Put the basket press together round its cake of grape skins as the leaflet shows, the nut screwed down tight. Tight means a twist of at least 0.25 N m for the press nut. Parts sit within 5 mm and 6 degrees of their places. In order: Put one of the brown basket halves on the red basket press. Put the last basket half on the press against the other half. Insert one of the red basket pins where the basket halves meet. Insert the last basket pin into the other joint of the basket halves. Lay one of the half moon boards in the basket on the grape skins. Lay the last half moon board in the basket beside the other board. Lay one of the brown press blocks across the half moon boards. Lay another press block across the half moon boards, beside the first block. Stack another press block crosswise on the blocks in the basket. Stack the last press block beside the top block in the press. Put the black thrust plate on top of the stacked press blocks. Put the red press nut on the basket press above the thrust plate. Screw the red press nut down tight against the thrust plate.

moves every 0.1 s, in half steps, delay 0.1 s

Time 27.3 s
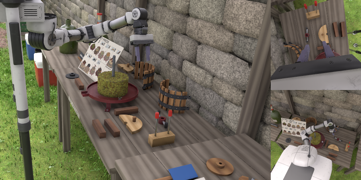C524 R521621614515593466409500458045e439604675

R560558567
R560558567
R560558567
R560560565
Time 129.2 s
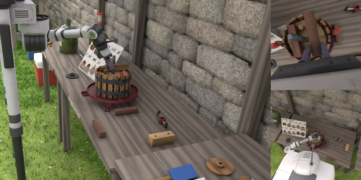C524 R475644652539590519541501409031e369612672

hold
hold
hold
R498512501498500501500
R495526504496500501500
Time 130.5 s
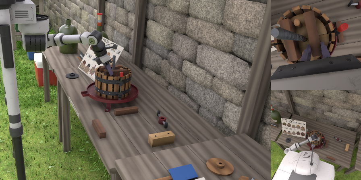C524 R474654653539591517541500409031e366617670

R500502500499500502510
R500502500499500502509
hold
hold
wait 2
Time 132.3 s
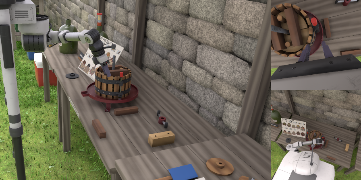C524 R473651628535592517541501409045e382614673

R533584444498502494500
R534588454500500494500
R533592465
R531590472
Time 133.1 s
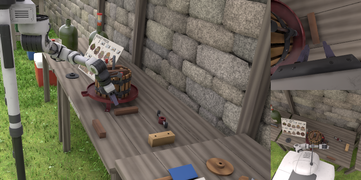C524 R484683615539591517541500409046e396631668

hold
R500502500
hold
hold
R503514503
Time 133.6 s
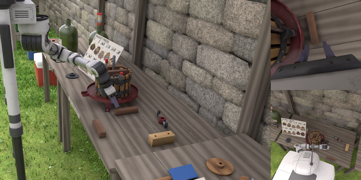C524 R484684615539591517541500409046e396631667

R509530508500502500500
R512542511
R514546510500502500500
R515540508
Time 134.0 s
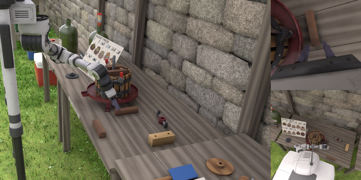C524 R486691617539591517540500408046e395633667

R514530504
R509520503
R505514503
hold
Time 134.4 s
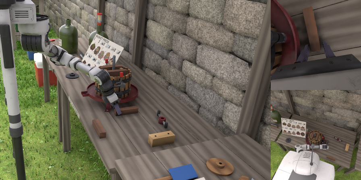C524 R488697618539591517539500408046e396635666

hold
hold
R500500500500500500460
R502500499500500500460
R502500499500500500460
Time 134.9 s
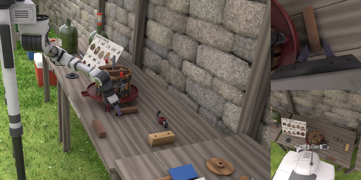C524 R489698618539591517539500408046e396635666

hold
hold
R500500500500500500468
hold
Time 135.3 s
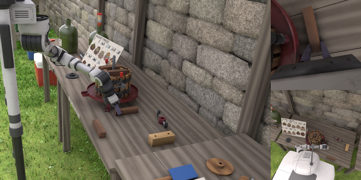C524 R489698618539591517539500408031e397635666

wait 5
R498480501
R499458498
R508436498
R516424499500498500500
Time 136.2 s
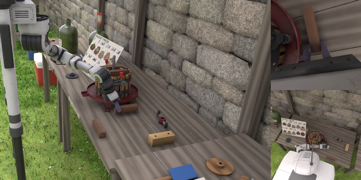C524 R489692617539591516539500408031e397633666

R532408509500484500500
R547396523500468500500
R549394537502446499500e583462498
R546402547502430501500e594418505
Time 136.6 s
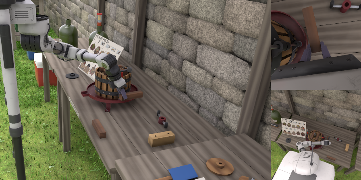C524 R498669622534591525559500420031e410626667

R539412551501424502500e586378509
R533418553500422500500e571358505
R521422556502422499500e552352499
R511426562502424499500e536354489
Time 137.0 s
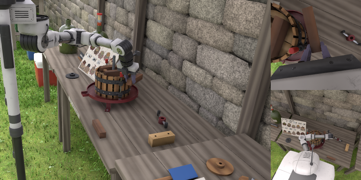C524 R505651633514591539593501464031e426598668

R494430569500424500500e511360488
R479436575500424500500e495370485
R456454581500428500500e472414496
R440474577500438500500e455466512
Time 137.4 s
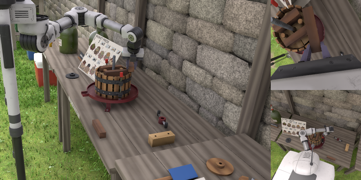C524 R502638646495591541599500513031e427577666

R444498561501456502500
R460510541501476502500
R476514524501490502500
R487510512
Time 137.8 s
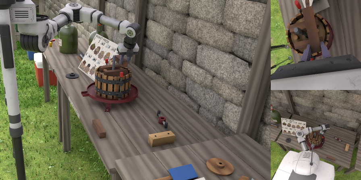C524 R491639658483591538592501540031e418573669

R495504506
hold
hold
hold
hold
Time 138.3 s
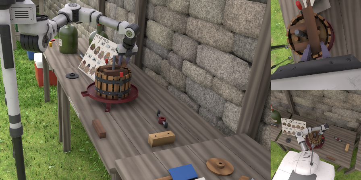C524 R491639659482591538592501540031e417573669

R497512497504500499500
R494526494
R494528495504500499500
R499524496
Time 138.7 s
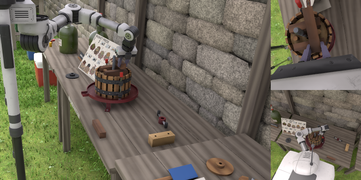C524 R490643658483590540592500540031e417575669

R499516498500500500500
R500510500
R500504500
hold
hold
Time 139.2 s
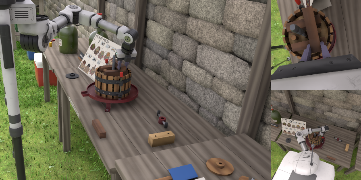C524 R490645658483590540592499540031e418576670

hold
R500500500
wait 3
R500500500500500500510
R500502500500500500509
hold
R501502502
hold
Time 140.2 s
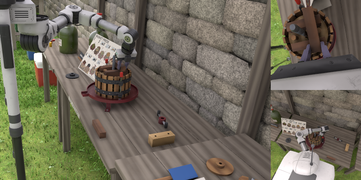C524 R490646658483590540592499540041e418576670

hold
hold
hold
R501482491
R505462482
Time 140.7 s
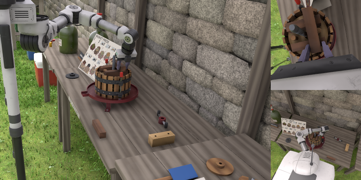C524 R490645658483590540592499540040e418575669

R508450472498506501500
R507452462493514504500
R498462440485534507500
R489478418476554505500
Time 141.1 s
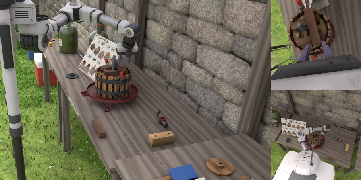C524 R491635649486592537596504528040e419571668

R482500415473566500500
R480516422474572496500
R481528432478574490500
R484532440483574486504
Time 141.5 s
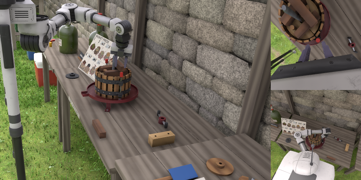C524 R487637632504597523597502477040e411576672

R484534446491574484500e451548519
R483536451499576484510
R481540453505576488500
R478540456510576493506
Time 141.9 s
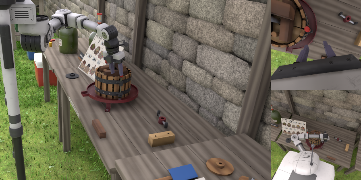C524 R484645621524596513570492429050e402584675

R479540458514576498500
R477542459513578502504
R474542458513578509500
R473544458510576512500
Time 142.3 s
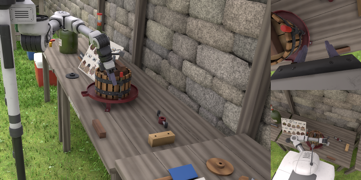C524 R479653614529595508527500404060e401586675

R473544458504576513500
R473546458498576513500
R471546454490578509500
R471546452485578505503
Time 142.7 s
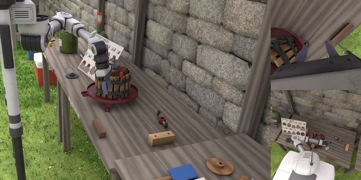C524 R473664603520598493465500406060e403588675

R471548452482576497500
R470552449481574491500
R467556445481572485500
R468556443483566478500
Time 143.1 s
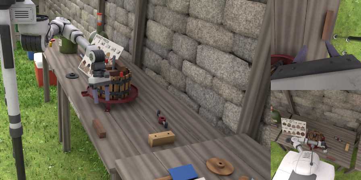C524 R466675592515594470421493439063e399597676

R472548450490548480500
R478538463493530485500
R485526477498516492500
R492514488
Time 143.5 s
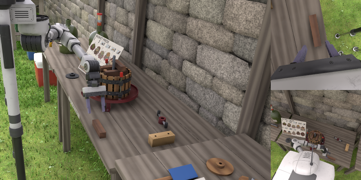C524 R461684584516591461408500462063e397605675

R497506497
hold
hold
hold
R503514497
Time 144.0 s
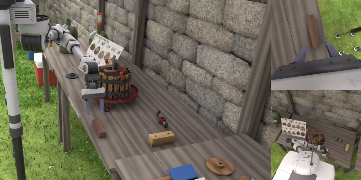C524 R461684584516591461408500462063e397605675

R508530493
R510542486
R510546484
R508540485
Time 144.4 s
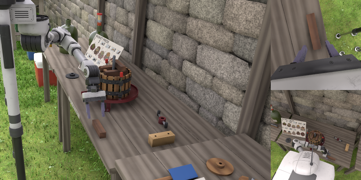C524 R462691582516591461408500462063e401612673

R507532488
R503522491
R502514493
hold
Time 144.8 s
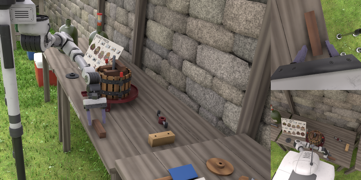C524 R463697579516591461408500462063e403616672

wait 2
R500500500500500500460
R500500500500500500460
R500500500500500500460
hold
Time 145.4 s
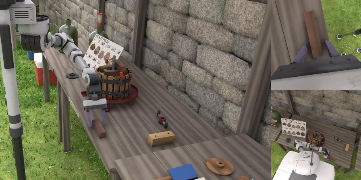C524 R463698579516591461408500462055e403617672

R500500500500500500460
R500500500500500500467
hold
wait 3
R500480500
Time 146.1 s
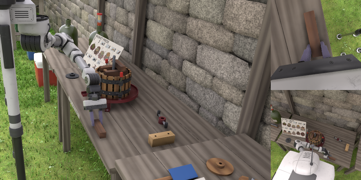C524 R463698579516591461408500462031e403617672

R499456504
R498438515e483460512
R499428530
R499420551
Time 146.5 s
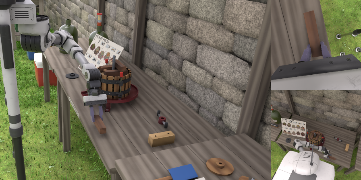C524 R463688581516591461408500462031e400608674

R498418568
R499420578
R500424582
R501430585e422448497
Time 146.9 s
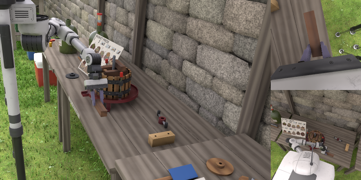C524 R463671596516591461408500462031e386591676

R502432587e426468491
R502436589e433474491
R503438591500498500500e442476488
R502440596
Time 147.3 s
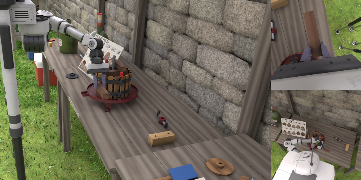C524 R464656615517590461408500461031e371584674

R502444596
R505446597
R503452599
R504456603500498500500
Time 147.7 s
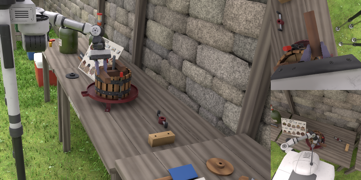C524 R464644635517590461408500461031e364582672

R505462605
R507472605
R508482600
R506498582
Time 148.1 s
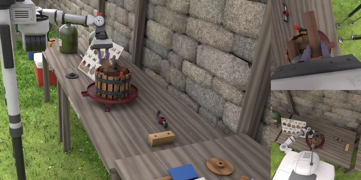C524 R465637658517590461408500460031e365582672

R504510560
R503514537
R504510520
R502506508
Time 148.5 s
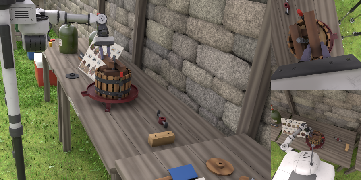C524 R466638669517590461408500460031e367583673

hold
hold
hold
hold
R506514505499498498500
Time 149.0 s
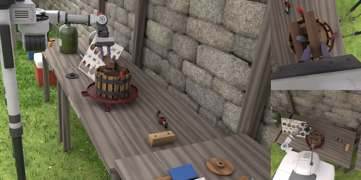C524 R466639670517591461408500460031e367584673

R509528508499496498500
R506532506
R503526503
R501518502
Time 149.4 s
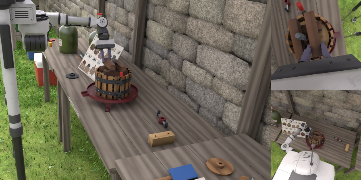C524 R467644671518590461409501458031e368587674

R500512500
hold
hold
R500500500
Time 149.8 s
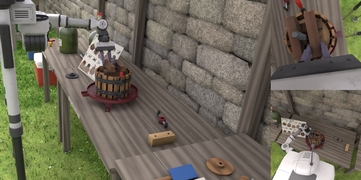C524 R467646671518591462409501458031e368588674

hold
hold
hold
R500500500500500500510
R500502500500500500509
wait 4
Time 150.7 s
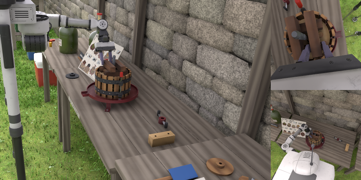C524 R467646671518590462409501458040e368588674

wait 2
R496480507
R491462517
R484452528
R476456537504502501500
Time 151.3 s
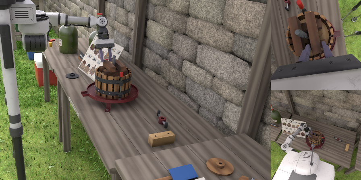C524 R465640674519591462409501458040e367585673

R459472557513504502500
R446492575523504501500
R442510576532504501500
R448522568538506501500
